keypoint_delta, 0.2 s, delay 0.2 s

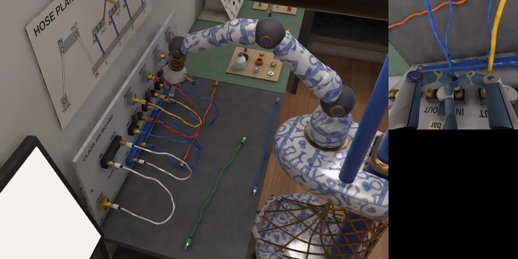R -99 1056 1226, -14 96 23, -87 -1 -50, 7, tips 0 -11 130, 7 12 131, -10 -4 129. Base. Camera 2029, -1 72 69, 100 1 0

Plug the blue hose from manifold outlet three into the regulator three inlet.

R490500503494500497506500504t500507495i490484488m514502492 B500500500
